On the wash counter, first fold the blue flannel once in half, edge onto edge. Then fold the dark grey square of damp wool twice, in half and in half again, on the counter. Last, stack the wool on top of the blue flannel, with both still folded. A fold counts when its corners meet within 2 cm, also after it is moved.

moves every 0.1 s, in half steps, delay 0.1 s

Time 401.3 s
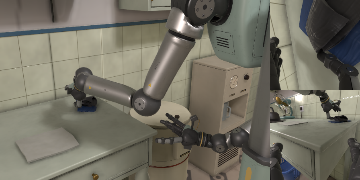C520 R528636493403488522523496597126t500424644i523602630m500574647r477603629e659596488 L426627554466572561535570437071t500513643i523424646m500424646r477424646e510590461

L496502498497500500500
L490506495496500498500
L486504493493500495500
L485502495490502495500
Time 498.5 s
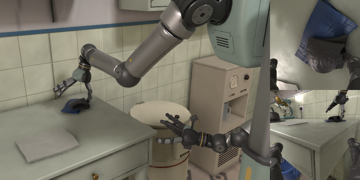C520 R528636493403488522523496597126t500424644i523602630m500574647r477603629e659596488 L427624558468594489589534530126t500565645i523397628m500397629r477415642e494574488

hold
L503494500
L503490500
L503488500
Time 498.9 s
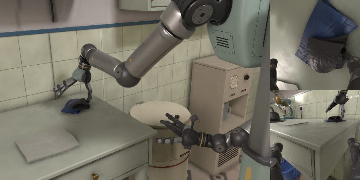C520 R528636493403488522523496597126t500424644i523602630m500574647r477603629e659596488 L427623558468594489589534530126t500565645i523397628m500397629r477415642e494574488

L503490497
L503490497
L502492499
L503492500
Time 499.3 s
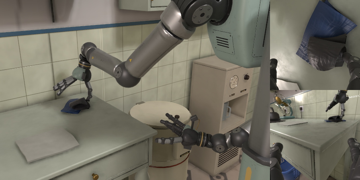C520 R528636493403488522523496597126t500424644i523602630m500574647r477603629e659596488 L427621558468594489589534530126t500565645i523397628m500397629r477415642e494574488

L506492500
L506492500
L507494499
L508494501
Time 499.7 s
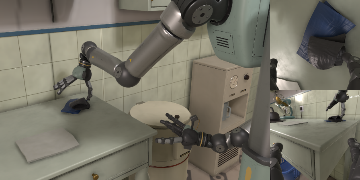C520 R528636493403488522523496597126t500424644i523602630m500574647r477603629e659596488 L428620558468594489589534530126t500565645i523397628m500397629r477415642e494574488

L510494502
L510492502
L508494501
L506496500
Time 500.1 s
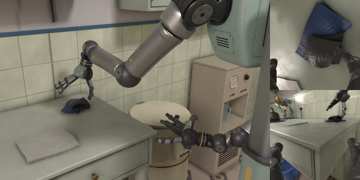C520 R528636493403488522523496597126t500424644i523602630m500574647r477603629e659596488 L429620559468594489589534530126t500565645i523397628m500397629r477415642e494574488

hold
hold
hold
L513494497502502496500
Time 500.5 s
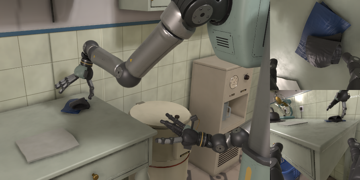C520 R528636493403488522523496597126t500424644i523602630m500574647r477603629e659596488 L429620559468594489589534530126t500565645i523397628m500397629r477415642e494574488

L524492495504506489500
L525494492504508486500
L516498488504508486500
L511504485504510483500
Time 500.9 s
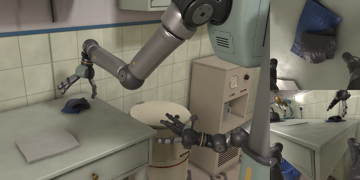C520 R528636493403488522523496597126t500424644i523602630m500574647r477603629e659596488 L433619557476597493593525527126t500565645i523397628m500397629r477415642e498577488

L510514484504510480500
L508520482504510483500
L508522482504510486500
L507514486502506490500
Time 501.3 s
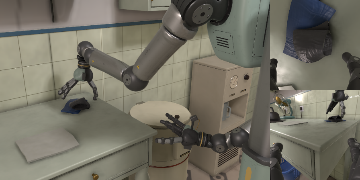C520 R528636493403488522523496597126t500424644i523602630m500574647r477603629e659596488 L435623554487599497597513520126t500565645i523397628m500397629r477415642e501578489

hold
hold
L502496499500500500500
hold
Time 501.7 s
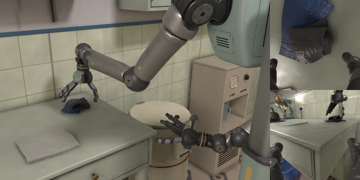C520 R528636493403488522523496597126t500424644i523602630m500574647r477603629e659596488 L435624553491600498598510519126t500565645i523397628m500397629r477415642e502579490

L502500499
L502506499502500499500
L502510499502500496500
L503512500
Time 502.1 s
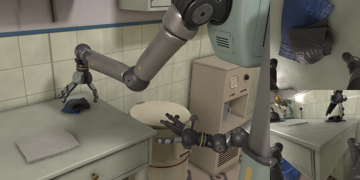C520 R528636493403488522523496597126t500424644i523602630m500574647r477603629e659596488 L435626553492600499598508519126t500565645i523397628m500397629r477415642e502578490

L503510500500500497500
L502510499502500496500
L502510499502500496500
L502510499502500496500
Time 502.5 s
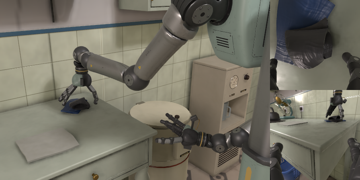C520 R528636493403488522523496597126t500424644i523602630m500574647r477603629e659596488 L435629553495600499598505519126t500565645i523397628m500397629r477415642e502578491

L502508499
hold
L504498499
hold
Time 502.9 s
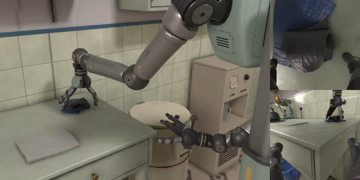C520 R528636493403488522523496597126t500424644i523602630m500574647r477603629e659596488 L435630553496600500598504519126t500565645i523397628m500397629r477415642e502578491

hold
L500500497
L499502496
L499504496
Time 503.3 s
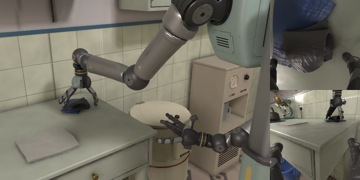C520 R528636493403488522523496597126t500424644i523602630m500574647r477603629e659596488 L435631553496600500598504519126t500565645i523397628m500397629r477415642e502578491

L500504497499500498500
L502504499500500497500
L502504499502500496500
L502506499
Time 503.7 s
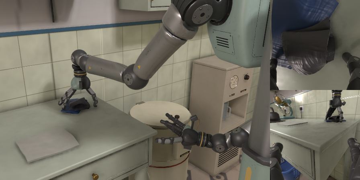C520 R528636493403488522523496597126t500424644i523602630m500574647r477603629e659596488 L435632553499600500598501519126t500565645i523397628m500397629r477415642e501577492

L502504499500500497500
hold
hold
hold
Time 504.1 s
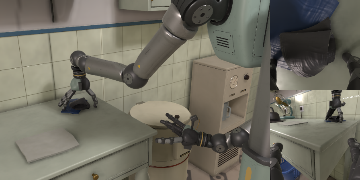C520 R528636493403488522523496597126t500424644i523602630m500574647r477603629e659596488 L435633553500600500598500519126t500565645i523397628m500397629r477415641e501577492

L502500499t500496500
hold
Lt500496500
Lt500498499
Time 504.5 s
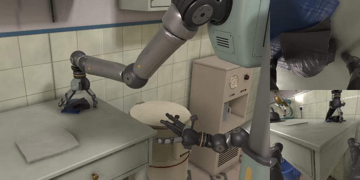C520 R528636493403488522523496597126t500424644i523602630m500574647r477603629e659596488 L435633553500600500598501519126t500562645i523397628m500397629r477415641e501577492

Lt500501498
Lt500502498
Lt500496500
Lt500492501
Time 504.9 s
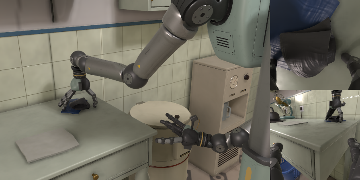C520 R528636493403488522523496597126t500424644i523602630m500574647r477603629e659596488 L434633553499600499598501519126t500562643i523397628m500397629r477415641e501577492

Lt500491501
Lt500492500
Lt500494500
Lt500498499
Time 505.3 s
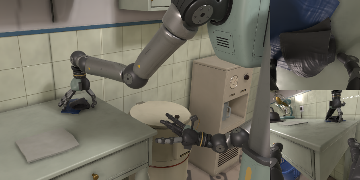C520 R528636493403488522523496597126t500424644i523602630m500574647r477603629e659596488 L434633553499600499598501519126t500553644i523397628m500397629r477415641e501577492

Lt500501499
Lt500503498
Lt500499499
Lt500497499
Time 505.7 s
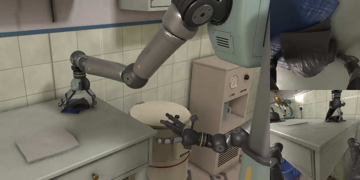C520 R528636493403488522523496597126t500424644i523602630m500574647r477603629e659596488 L434633553499600499598501519126t500553642i523397628m500397629r477415641e501577492

Lt500495500
Lt500495499
Lt500495499
Lt500495499
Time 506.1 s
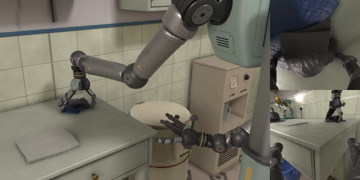C520 R528636493403488522523496597126t500424644i523602630m500574647r477603629e659596488 L434633553499600499598501519126t500548642i523397628m500397629r477415641e501577492

Lt500495499
hold
Lt500498500
hold
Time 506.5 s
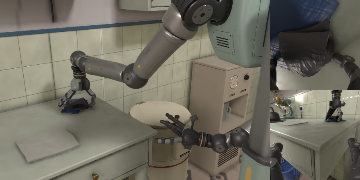C520 R528636493403488522523496597126t500424644i523602630m500574647r477603629e659596488 L434633553499600499598501519126t500543641i523397628m500397629r477415641e501577492

Lt500499500
Lt500492499
Lt500493500
hold
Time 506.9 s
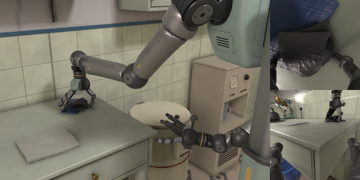C520 R528636493403488522523496597126t500424644i523602630m500574647r477603629e659596488 L434633553499600499598501519124t500539641i523397628m500397629r477415641e501577492

Lt500498501
Lt500500501
Lt500501501
Lt500502501
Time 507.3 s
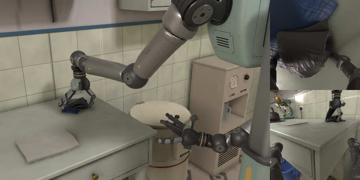C520 R528636493403488522523496597126t500424644i523602630m500574647r477603629e659596488 L434633553499600499598501519123t500538642i523397628m500397629r477415641e501577492

hold
Lt500501501
hold
hold
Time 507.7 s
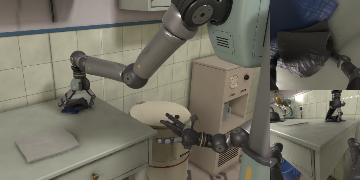C520 R528636493403488522523496597126t500424644i523602630m500574647r477603629e659596488 L434633553499600500598501519125t500540643i523397628m500397629r477415641e501577492

Lm500504503
Lm500510508
Lm500508507
Lm500503502
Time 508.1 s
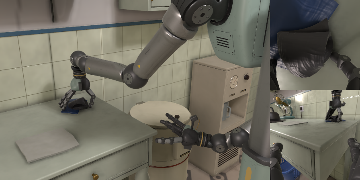C520 R528636493403488522523496597126t500424644i523602630m500574647r477603629e659596488 L434633553499600500598501519115t500540644i523397628m500408638r477415641e501577492

hold
Lm500498499
Lm500496497
Lm500497498
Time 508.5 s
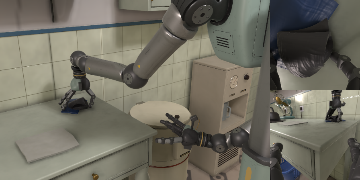C520 R528636493403488522523496597126t500424644i523602630m500574647r477603629e659596488 L434633553499600500598501519114t500540644i523397628m500408638r477415641e501577492

Lt500501500m500502501
Lm500504502
hold
Lm500505502
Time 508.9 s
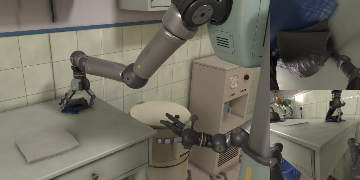C520 R528636493403488522523496597126t500424644i523602630m500574647r477603629e659596488 L434633553499600500598501519112t500540644i523397628m500411639r477415641e501577492

Lm500504502
hold
hold
Lm500502501
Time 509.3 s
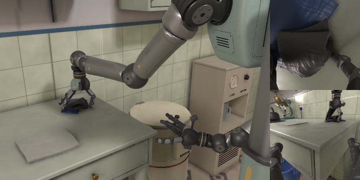C520 R528636493403488522523496597126t500424644i523602630m500574647r477603629e659596488 L434633553499600500598501519110t500541644i523397628m500413640r477415641e501577492

hold
hold
hold
hold
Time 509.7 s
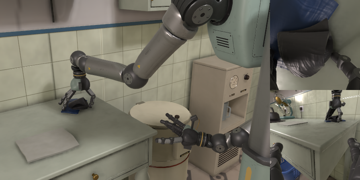C520 R528636493403488522523496597126t500424644i523602630m500574647r477603629e659596488 L434633553499600500598501519109t500541644i523397628m500414641r477415641e501577492

hold
hold
Lm500506503
hold
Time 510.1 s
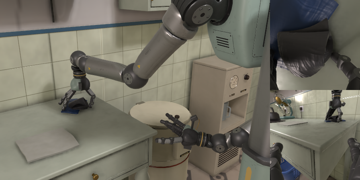C520 R528636493403488522523496597126t500424644i523602630m500574647r477603629e659596488 L434633553499600500598501519109t500541644i523397628m500414641r477415641e501577492

Lm500505503
hold
hold
hold
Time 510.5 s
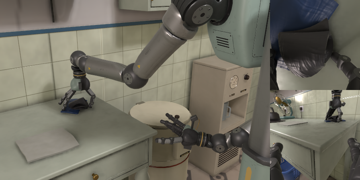C520 R528636493403488522523496597126t500424644i523602630m500574647r477603629e659596488 L434633553499600500598501519107t500541644i523397628m500416642r477415641e501577492

hold
hold
hold
Lt500492500
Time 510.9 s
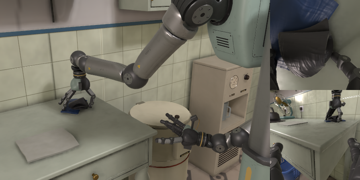C520 R528636493403488522523496597126t500424644i523602630m500574647r477603629e659596488 L434633553499600500598501519107t500541644i523397628m500416642r477415641e501577492

hold
hold
hold
hold
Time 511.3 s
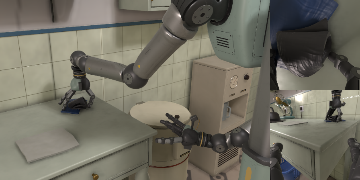C520 R528636493403488522523496597126t500424644i523602630m500574647r477603629e659596488 L434633553499600500598501519101t500534644i523397628m500416642r477415641e501577492

Lt500499500
Lt500500501
hold
Lt500499500
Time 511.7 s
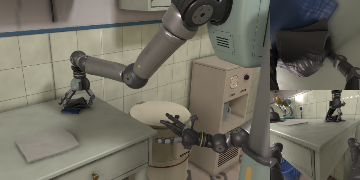C520 R528636493403488522523496597126t500424644i523602630m500574647r477603629e659596488 L434633553499600500598501519100t500534644i523397628m500416642r477415641e501577492

Lt500497498
Lt500495496
Lt500497498
Lt500501500
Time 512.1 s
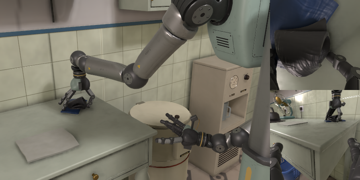C520 R528636493403488522523496597126t500424644i523602630m500574647r477603629e659596488 L434633553499600500598501519097t500530642i523397628m500416642r477415641e501577492

Lt500504502
Lt500504502
Lt500504502
hold
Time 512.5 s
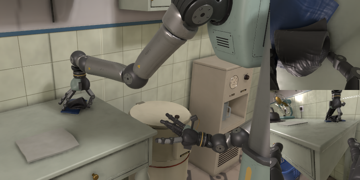C520 R528636493403488522523496597126t500424644i523602630m500574647r477603629e659596488 L434633553499600500598501519101t500534644i523397628m500416642r477415642e501577492

Lt500506501
Lt500509500
Lt500511498
L504500499t500509496
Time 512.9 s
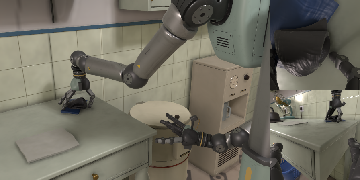C520 R528636493403488522523496597126t500424644i523602630m500574647r477603629e659596488 L434633553499600500598501519107t500541644i523397628m500416642r477415642e501577492

Lt500503498
Lt500498501
Lt500496502
Lt500496502
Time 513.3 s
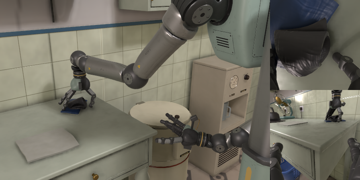C520 R528636493403488522523496597126t500424644i523602630m500574647r477603629e659596488 L434633553499600500598501519109t500543643i523397628m500416642r477415641e501577492

hold
Lt500498500
hold
Lt500499500
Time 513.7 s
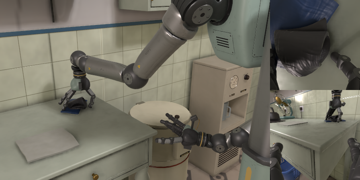C520 R528636493403488522523496597126t500424644i523602630m500574647r477603629e659596488 L434633553499600500598501519107t500541644i523397628m500416642r477415641e501577492

hold
Lt500507501
Lt500521501
hold
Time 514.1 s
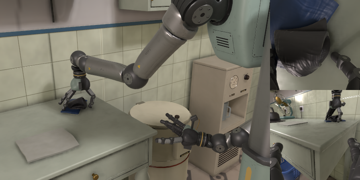C520 R528636493403488522523496597126t500424644i523602630m500574647r477603629e659596488 L434633553499600500598501519112t500546645i523397628m500416642r477415641e501577492

Lt500525498
Lt500526494
Lt500511498
Lt500498501
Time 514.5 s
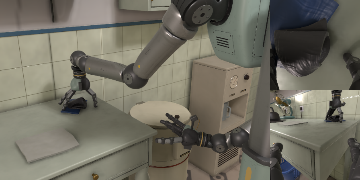C520 R528636493403488522523496597126t500424644i523602630m500574647r477603629e659596488 L434633553499600500598501519126t500572642i523397628m500416642r477415641e501577492

Lt500491502
Lt500492502
hold
hold
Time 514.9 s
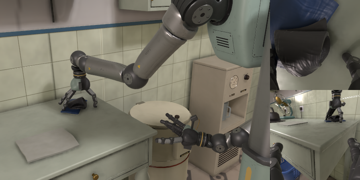C520 R528636493403488522523496597126t500424644i523602630m500574647r477603629e659596488 L434633553499600500598501519126t500565644i523397628m500416642r477415641e501577492

L502496499
L502492499
L502490499
L502490499
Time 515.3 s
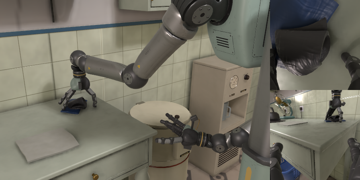C520 R528636493403488522523496597126t500424644i523602630m500574647r477603629e659596488 L434632553500600500598500519126t500563645i523397628m500418643r477415642e501577492

L502490499
L503488500
L503488500
L502490499
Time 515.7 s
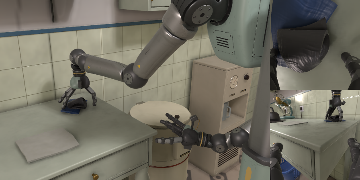C520 R528636493403488522523496597126t500424644i523602630m500574647r477603629e659596488 L434630553500600500598500519126t500563645i523397628m500419644r477415642e501576492

hold
hold
L502496499
hold
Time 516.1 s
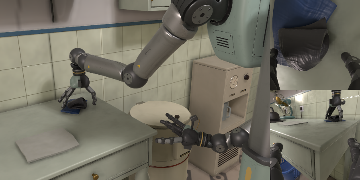C520 R528636493403488522523496597126t500424644i523602630m500574647r477603629e659596488 L434630553500600500598500519126t500563645i523397628m500419644r477415642e501576492

L502494499
L502484499
L502470499
L502464499
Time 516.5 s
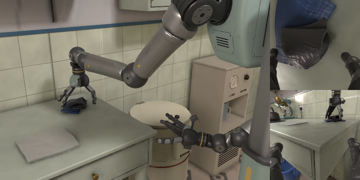C520 R528636493403488522523496597126t500424644i523602630m500574647r477603629e659596488 L434627553500600500598500519126t500563645i523397628m500419644r477415642e501576493

L503462497
L503464497
L502464499
L500464497
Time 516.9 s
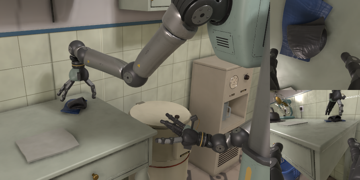C520 R528636493403488522523496597126t500424644i523602630m500574647r477603629e659596488 L434620552500600500598500519126t500563645i523397628m500419644r477415642e501576493

L500466497
L502476499
hold
hold
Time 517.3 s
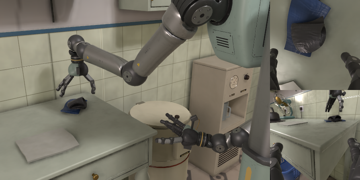C520 R528636493403488522523496597126t500424644i523602630m500574647r477603629e659596488 L434615552500600500598500519126t500563645i523397628m500419644r477415642e500575495

hold
L507498502500514500500
L511498504500528500500
L512498505500534500500
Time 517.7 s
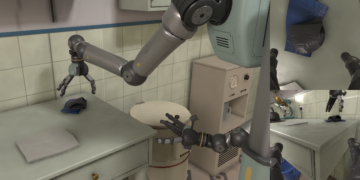C520 R528636493403488522523496597126t500424644i523602630m500574647r477603629e659596488 L434615553500600500600500509126t500563645i523397628m500419644r477415642e501575495

L512498505500534500500
L512496505500532500500
L514496504500532500500
L514498504500532500500
